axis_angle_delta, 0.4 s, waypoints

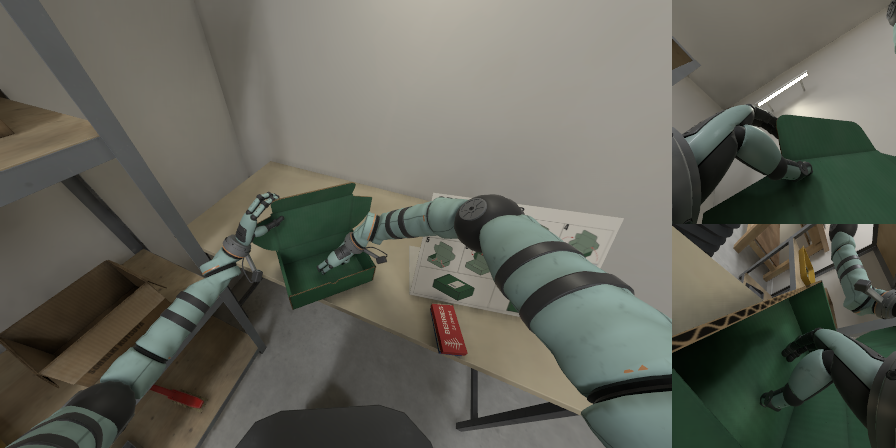R 536 -19 14, 27 15 -95, -43 90 2, 58, tips 10 4 104, 15 75 105, 3 75 105. L 556 121 248, 69 -72 3, 6 2 -100, 54, tips 19 -7 104, 17 -75 105, 4 -73 105. Base. Head -3 39. Camera 128 -3 614, 71 -4 -70, -5 -100 1

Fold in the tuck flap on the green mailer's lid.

right position: 0.0 -0.1 -0.9; rotation: -0.85 0.03 0.53 0.6; gripper: 5.8; thumb: 0.2 0.0 0.1; index: 0.3 0.0 0.0; middle: 0.0 0.0 0.0
left position: -0.5 -0.4 -0.9; rotation: 0.33 -0.94 -0.07 17.0; gripper: 5.3; thumb: -1.1 0.2 0.0; index: 0.2 0.5 0.1; middle: 0.0 0.0 0.0
base: 0.0 0.0 0.0
